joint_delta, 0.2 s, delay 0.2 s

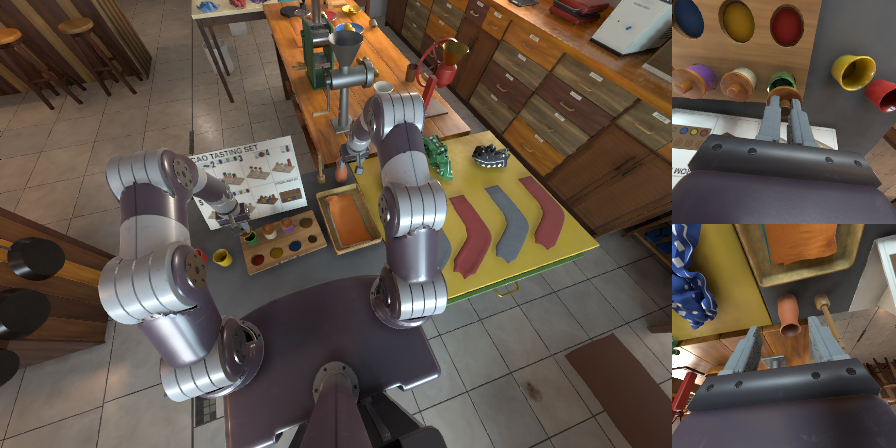R joints 9 44 12 82 7 21 -15, 602 -264 190, 35 -1 -94, 1 100 0, 66. L joints 0 37 30 85 -1 27 0, 475 189 119, 0 1 -100, 1 100 1, 15. Torso joints 827. Base. Camera 7 -20 845, 47 -14 -87, -30 -96 0

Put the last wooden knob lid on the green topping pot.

R500500500500501500499500 L495501501501504497501497
